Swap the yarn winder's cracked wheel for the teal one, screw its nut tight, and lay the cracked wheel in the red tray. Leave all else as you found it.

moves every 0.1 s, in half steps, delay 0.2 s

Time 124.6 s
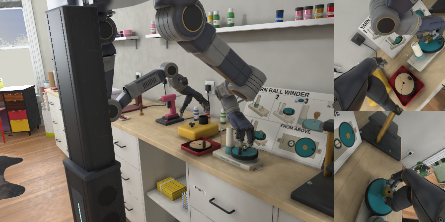C515 R572612509500600500534500406017t512531624i525562625m506563625r490543556l478542551e558539462 L525587546498600500407498463096t515521618i521385619m504385620r487384617l472388596e436567511

hold
R496496497500514500500t512538481
R496496497500528500500
R496496497500532500500
R494496497500528500500
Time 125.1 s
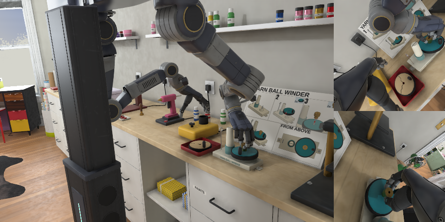C515 R572612509500600500520500402017t511531624i525561625m506563625r490543556l478542551e558539464 L525587546498600500407498463096t515521618i521385619m504385620r487384617l472388596e436567511

R494496497502518500500t513538481i495481492
hold
hold
Rt515539480
R498496498500502500500
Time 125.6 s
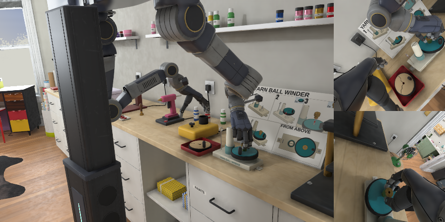C515 R572612509500600500503500400017t511530624i524562625m506562625r490543556l478542551e557539465 L525587546498600500407498463096t515521618i521385619m504385620r487384617l472388596e436567511

R498496498500512500500
R500496498500520500500i497479491m500485493
R500496498500524500500
R500496498500522500500
R500498498500514498500
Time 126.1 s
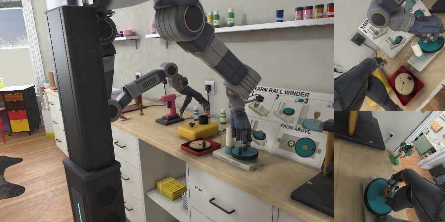C515 R572612509500600500494500400017t513530624i523563625m507561624r490543556l478542551e556539466 L525587546498600500407498463096t515521618i521385619m504385620r487384617l472388596e436567511

hold
hold
Rt516539480m498484492
Re488512500
Re475524501
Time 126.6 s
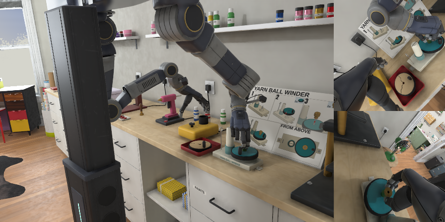C515 R572612509500600500486500401017t511530624i523563625m508562624r490543556l478542551e556539467 L525587546498600500407498463096t515521618i521385619m504385620r487384617l472388596e436567511

Re473524503
Re473520505
Rt517540479e472518507
Re472516507
Re472514509
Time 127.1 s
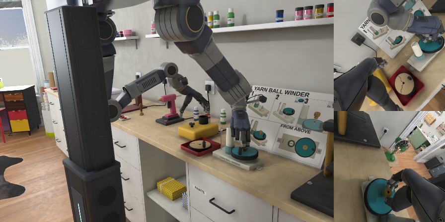C515 R572612509500600500486500401017t512530624i523563625m507562624r490543556l478542551e550544467 L525587546498600500407498463096t515521618i521385619m504385620r487384617l472388596e436567511

Re471512511
Re473510511
Rt518540479m498483492e473508513
Re473506515
Re473504515
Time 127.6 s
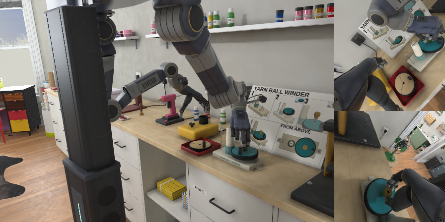C515 R572612509500600500486500401017t512530624i523563625m507562624r490543556l478542551e541549470 L525587546498600499407498463096t515521618i521385619m504385620r487384617l472388596e436567511

Re474504518
Re474502518
Re474500518
R502496498e476496520
Re476494520
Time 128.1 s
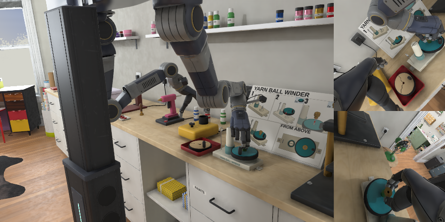C515 R572612509500600500486500401017t512530624i523563625m507562624r490543556l478542551e533550473 L525587546498600499407498463096t515521618i521385619m504385620r487384617l472388596e436567511

Re478494522
Re478492522
Re478490522
Re479488523
Re481486525
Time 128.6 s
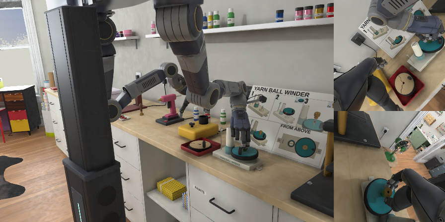C515 R572612509500600500486500401017t512530624i523563625m507562624r490543556l478542551e526549479 L525587546498600499407498463096t515521618i521385619m504385620r487384617l472388596e436567511

Re481484525
Re483482525
Re485480526
Re487476526
Rt517537482i498481492m498485493e489476526
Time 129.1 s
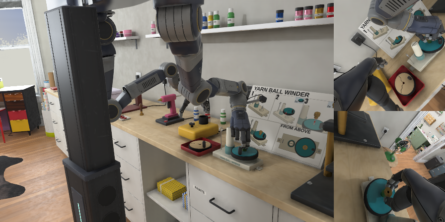C515 R571612509500600500486500401017t512530624i523563625m507562624r490543556l478542551e520546485 L525587546498600499407498463096t515521618i521385619m504385620r487384617l472388596e436567511

Rt509518495i499491497m499493497
Rt500499500i499500500m501500500
Rt500498500i499502500m501502500
Rt500498500i499503500m500503500
R500498500502502500500t501497500i500504500m500504500
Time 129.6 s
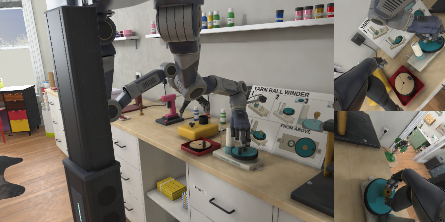C515 R572612509500600499486499401021t511528624i523564625m508563625r490543556l478542551e518543488 L525587546498600499407498463096t515521618i521385619m504385620r487384617l472388596e436567511

Rt502491500i500510500m500510500r500499502l500499501
R498498498t503490500i500508500m499510500r500500504l501498505
Rt503494500m499507500r500499504l500499504
Rt502499500r500497504l501498504
Ri501500500r500498504l501498503
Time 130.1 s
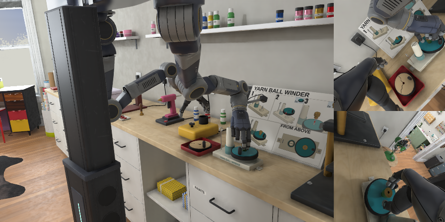C515 R572612509500600500485500401041t514518624i523574625m507574625r490542560l479540555e518543488 L525587546498600500407498463096t515521618i521385619m504385620r487384617l472388596e436567511

Rr500499505l501499503
hold
Rl500500501
Rl500500501
Rl500500501
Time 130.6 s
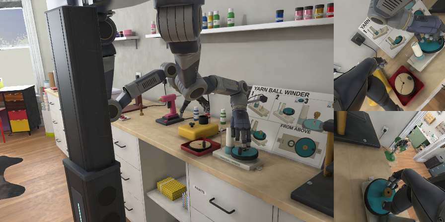C515 R572612509500600500485500401040t515519624i524574625m507574625r490540566l479539559e518543488 L525587546498600499407498463096t515521618i521385619m504385620r487384617l472388596e436567511

R498496498
R498488498
R498478498
R498460498500494500500e484494507
R498440498500488500500
R496430489500480500500
R491432474500470500500e449516488
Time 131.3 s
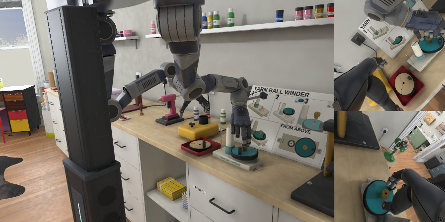C515 R572607509500600500487500401040t515519624i524574625m507574625r490540566l479539559e515543488 L525587546498600500407498463096t515521618i521385619m504385620r487384617l472388596e436567511

R485442452500464500500e430518481
R478454431498462500500e420520471
R476464420498464500500e423520463
R478468423498466500500e430518458
R483474438498472500500e447510468
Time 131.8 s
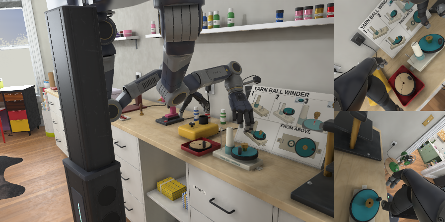C515 R568589497500600501519501402040t515519624i524574625m507574625r490540566l479539559e495548481 L525587546498600499407498463096t515521618i521385619m504385620r487384617l472388596e436567511

R490484457498482500500e463500483
R494492477498492500500e478496496
hold
hold
hold
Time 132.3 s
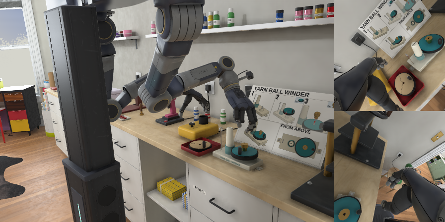C515 R565584485500600500536500407040t515519624i524574625m507575625r490540566l479539559e485549477 L525587546498600500407498463096t515521618i521385619m504385620r487384617l472388596e436567511

hold
hold
hold
R501500496
hold
hold
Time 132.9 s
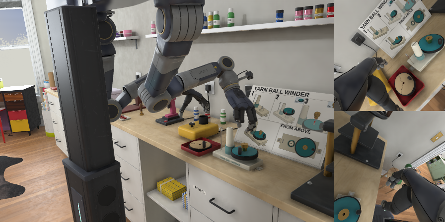C515 R565584485500600500536500407040t515519624i524574625m507575625r490540566l479539559e485549477 L525587546498600500407498463096t515521618i521385619m504385620r487384617l472388596e436567511

hold
hold
hold
hold
hold
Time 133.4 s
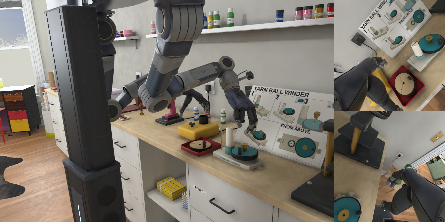C515 R565584485500600500536500407040t515519624i524574625m507575625r490540566l479539559e486549477 L525587546498600500407498463096t515521618i521385619m504385620r487384617l472388596e436567511

hold
hold
hold
hold
hold
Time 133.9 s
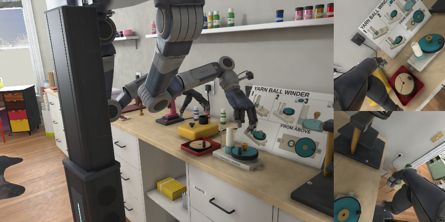C515 R565584485500600500536500407040t515519624i524574625m507575625r490540566l479539559e486549477 L525587546498600499407498463096t515521618i521385619m504385620r487384617l472388596e436567511

done
